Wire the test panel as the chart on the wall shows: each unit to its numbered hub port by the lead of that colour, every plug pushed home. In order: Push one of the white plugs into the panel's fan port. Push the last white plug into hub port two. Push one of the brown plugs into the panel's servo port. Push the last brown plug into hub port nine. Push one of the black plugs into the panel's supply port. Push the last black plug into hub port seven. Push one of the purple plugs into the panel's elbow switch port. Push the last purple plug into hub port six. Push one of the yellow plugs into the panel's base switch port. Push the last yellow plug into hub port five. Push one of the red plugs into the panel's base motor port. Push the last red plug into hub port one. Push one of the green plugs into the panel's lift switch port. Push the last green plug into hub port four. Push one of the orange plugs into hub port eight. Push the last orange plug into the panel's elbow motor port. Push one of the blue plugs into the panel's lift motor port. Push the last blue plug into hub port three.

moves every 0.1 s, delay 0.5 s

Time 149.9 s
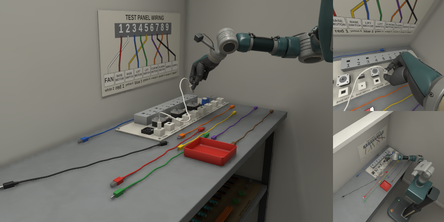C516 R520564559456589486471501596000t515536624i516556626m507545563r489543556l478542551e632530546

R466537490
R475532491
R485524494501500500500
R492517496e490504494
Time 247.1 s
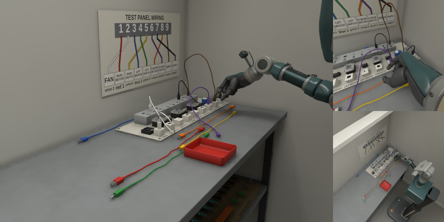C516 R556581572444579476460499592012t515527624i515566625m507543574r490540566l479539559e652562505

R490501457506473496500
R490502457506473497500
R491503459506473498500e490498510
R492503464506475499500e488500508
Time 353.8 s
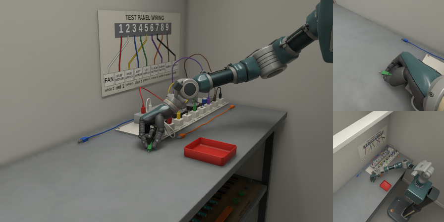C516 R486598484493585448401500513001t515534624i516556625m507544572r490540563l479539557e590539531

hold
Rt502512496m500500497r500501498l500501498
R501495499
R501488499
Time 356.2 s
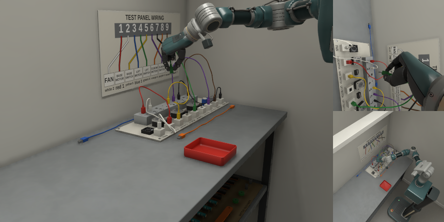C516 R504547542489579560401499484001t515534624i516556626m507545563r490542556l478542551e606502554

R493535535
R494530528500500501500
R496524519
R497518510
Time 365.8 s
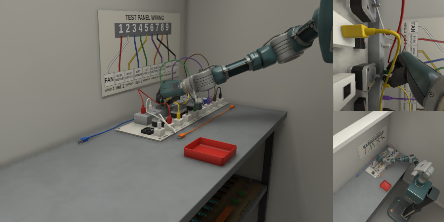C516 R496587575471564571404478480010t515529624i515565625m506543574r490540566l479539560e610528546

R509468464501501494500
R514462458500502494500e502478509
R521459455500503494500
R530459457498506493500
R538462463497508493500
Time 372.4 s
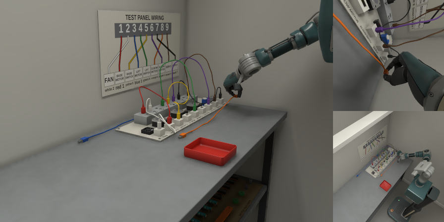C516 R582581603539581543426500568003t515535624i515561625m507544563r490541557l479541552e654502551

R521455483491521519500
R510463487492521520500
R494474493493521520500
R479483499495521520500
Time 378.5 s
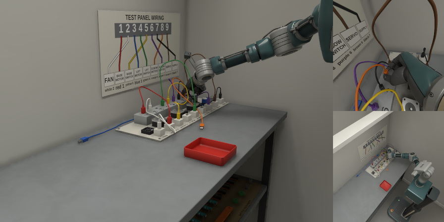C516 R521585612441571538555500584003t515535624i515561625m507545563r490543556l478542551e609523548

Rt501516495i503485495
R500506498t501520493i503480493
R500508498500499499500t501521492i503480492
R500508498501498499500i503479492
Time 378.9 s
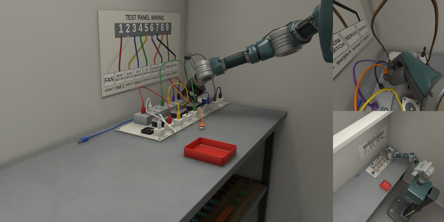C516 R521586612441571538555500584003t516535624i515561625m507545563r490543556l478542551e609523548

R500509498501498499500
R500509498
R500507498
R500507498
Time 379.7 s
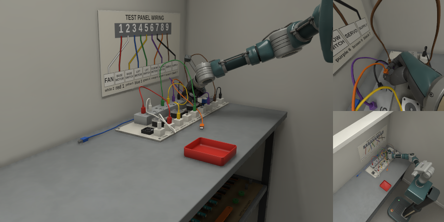C516 R521587612441571539553498585002t516536624i515560625m507545563r490543556l478542551e609524547

R500500498t499507497i501491497m500500502r500499504
R499498498t499496500i500502500m500499508r500497509l501498505
R500497498t499492500i500506500m500499506r500499506l501497507
R500497498t499491500i500507500r500499503
Rm500500502r500500502l500499504
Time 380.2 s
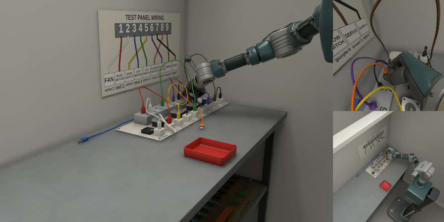C516 R521587612441571539553498585002t517536624i515560625m507545563r490543556l478542551e609524547

Rt500497500i500502500m500500502r500499503
Rr500500502
Rt500501500m500500502r500500502
Rm500500502
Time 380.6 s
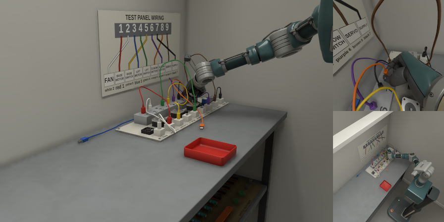C516 R521587612441571538553499585011t515529624i516565625m507544569r490541563l479539557e609524548

R501498498t500499500i499501500m500500502
R507492495m500500502
R514484490
R521474485
R527467482499499500500
R533461478499497499500e544474510
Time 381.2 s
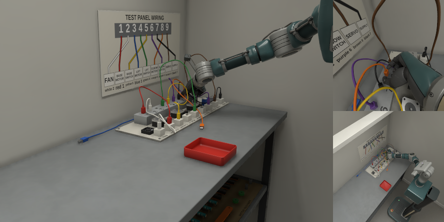C516 R521587612441571538553499585014t515527624i516568625m507543572r490540566l479539559e609523548

R537458475499494498500e550468508
R540457473498487497500
R540459471497481495500
R538464469497476494500
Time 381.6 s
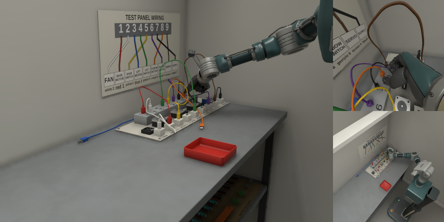C516 R528578608441571538553499585016t515525624i515569625m507543574r490540566l479539559e622518552

R533470468497473493500
R525479465498472492500
R518488461499471492500
R511498456499471492500
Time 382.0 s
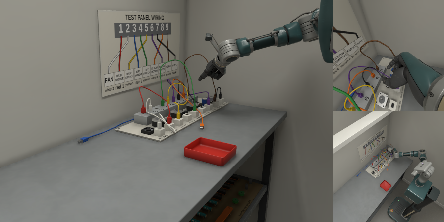C516 R544561597439574528541499591016t515525624i515569625m507543574r490540566l479539559e647503553

R506506452500471493500
R500513451501471493500
R495518452502471493500
R488522458503471493500
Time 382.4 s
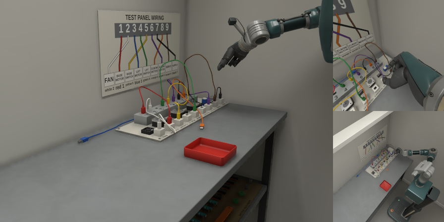C516 R558550582442581502502499600016t515525624i515569625m507543574r490540566l479539559e667490546

R482526465504472493500
R475531474505472494500
R470534482506472495500
R466537488506473495500e459527514
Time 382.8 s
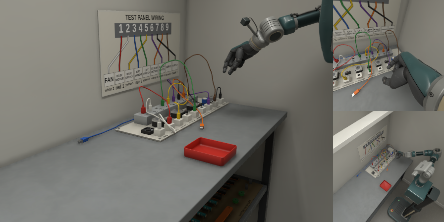C516 R560554561456588481460500592016t515525624i515569625m507543574r490540566l479539559e670488544

R465537492506473496500e455525512
R470533495506476497500e461520508
R479529496506481498500e469514505
R489521497505487500500
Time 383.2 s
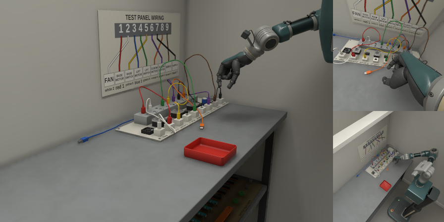C516 R552567547475593472425500567016t515525624i515569625m507543574r490540566l479539559e659498549

R497515498503491500500
R501508498502495500500
hold
hold
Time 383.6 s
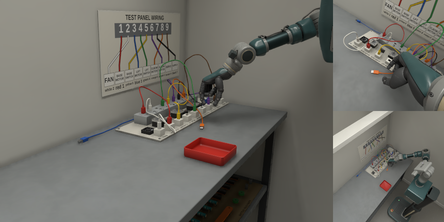C516 R538583544491596474406501535016t515525624i515569625m507543574r490540566l479539559e641507553

hold
hold
R499503497496500501500
R498507496491499502500
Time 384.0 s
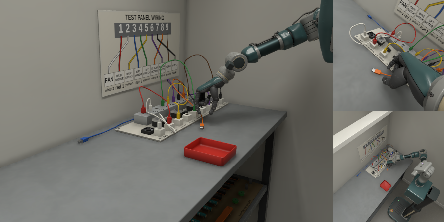C516 R537588544494597477403500523016t515525624i515569625m507543574r490540566l479539559e638508554

R497511495487498502500e496514497
R495513493484498503500e496523494
R495516492483498504500
R495516493484498504500
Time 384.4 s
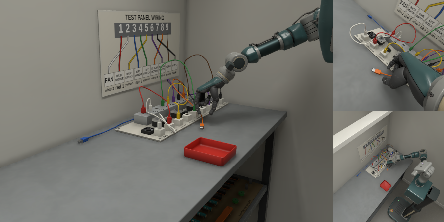C516 R536589544494596474403500523016t515525624i515569625m507543574r490540566l479539559e638508554

R497515495490498503500
R499513496496499502500
R500507498
R501503498
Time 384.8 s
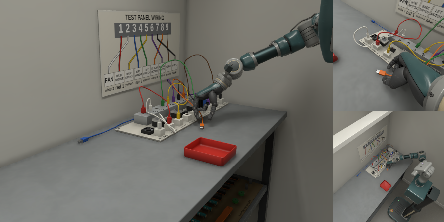C516 R534595541491588453402501520016t515525624i515569625m507543574r490540566l479539559e636517551

hold
hold
R502500498t499504500i500496500
R503498497
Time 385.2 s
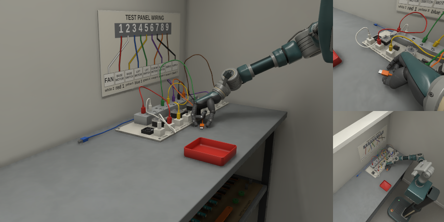C516 R533599540489583445402499518016t516525624i515568625m507543574r490540566l479539559e634524549

Ri500495500
R501498498t500503500i500495500
Rt500503500i500496500
Rt500503500i501495500
Rt500503500i501495500
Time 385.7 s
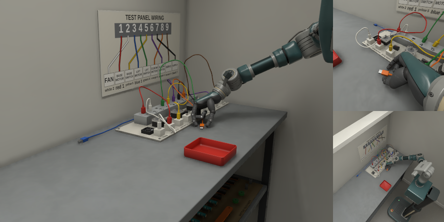C516 R534599540489583445402500518012t515528624i515566625m507543574r490540566l479539559e634523549

Rt500503500i501495500
Rt500502500i500497499
R500498499t501507498i501493497m500500498r500500498l500500499
R500494499t501512496i502489495m500500497r500500497l501500497
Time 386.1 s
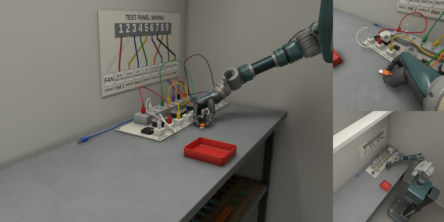C516 R534599540490583445402500518006t515531624i515561625m507543574r490540566l479539559e635523549

R500491498t501513496
R500493498t501513496i502488496m500500497r500500497
Rm500500497r500500497l501500498
Rm500500497l500500498
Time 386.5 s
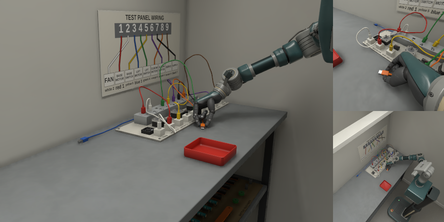C516 R534599540490583445402500518005t515531624i516559625m507543574r490540566l479539559e635523549

Rm500500497r500500497l500500498
R501498499m500500497r500500497l500500498
R501492499501499500500
R501485500502498499500m500500497r499501497l500501498
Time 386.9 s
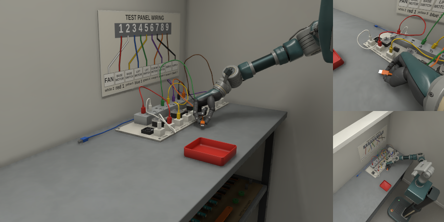C516 R534596539490583445402500518004t515532624i516558625m507544570r490540562l479539556e635522550

R503482501505493499500
R505483503510488499500
R507484505514484499500m500501498r500501499l500501499e498485505
R509484505516480500500
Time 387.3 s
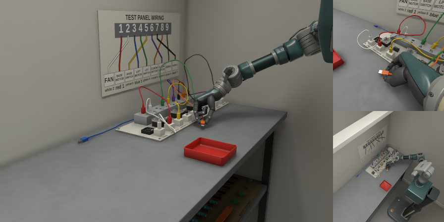C516 R534595540490583445402500518004t515532624i516558625m507544566r491540559l479539553e636521550

R509483505516479501500
R510484505516479502500t502512496r500501499l500501499
R511484506517478504500
R511484506517478505500
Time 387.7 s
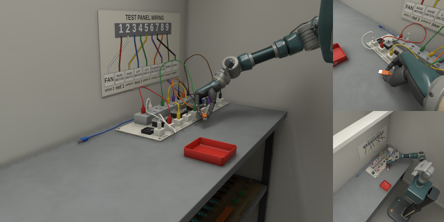C516 R536588542499590456400500502004t515532624i516558625m507544564r490541557l479540552e636515552

R512485506516479507500
R512485506515479508500
R513486506514479509500
R512486507514479510500
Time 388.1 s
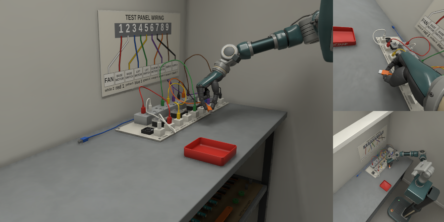C516 R541582546506598482405500470004t516533624i516559625m507545563r490542556l478542551e637510553

R512488510514480513500
R511490514515483515500
R509493518515486517500
R506496522516489519500
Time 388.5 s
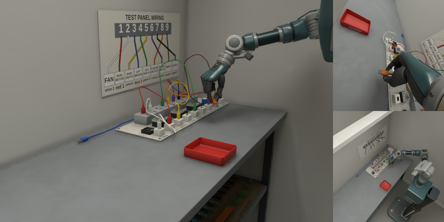C516 R546576550496600506419500441004t516533624i516559625m507545563r490542556l478542551e644506553

R503501526516493521500
R500504529516495522500
R494511533515497520500
R486518533512497517500
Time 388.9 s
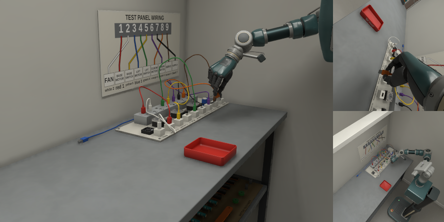C516 R549571557470593524437500422004t516533624i516559625m507545563r490542556l478542551e653502551

R481523524507498510500
R480524515e479534498
R486519507502500501500e485529496
R493514502e491521495
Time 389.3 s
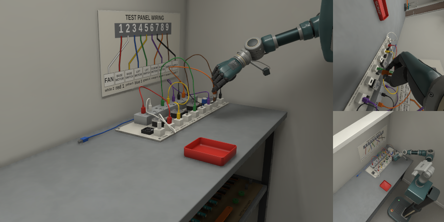C516 R548572571442571539444500417004t516533624i516559625m507545563r490542556l478542551e658503549

R498506500e495511497
hold
hold
hold
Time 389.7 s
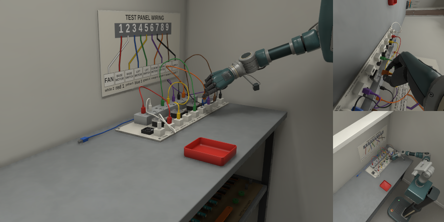C516 R540582580435563542445500416004t516533624i516559625m507545563r490542556l478542551e650517548

hold
hold
R499502499499500500500
R498504499498500501500
